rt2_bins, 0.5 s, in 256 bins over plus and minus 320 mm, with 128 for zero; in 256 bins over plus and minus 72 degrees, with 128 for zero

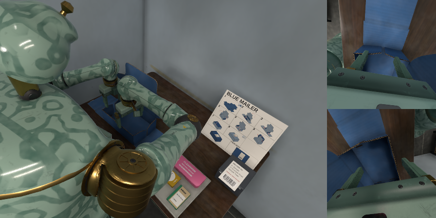R 438 35 835, 6 5 -100, -95 32 -4, 110. L 507 198 807, -1 0 -100, 97 -26 -1, 72. Base. Camera -45 -363 1532, 64 31 -71, 50 -86 8

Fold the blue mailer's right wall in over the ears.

0 127 78 131 146 118 68 128 128 128 128 128 128 128 85 128 128 128
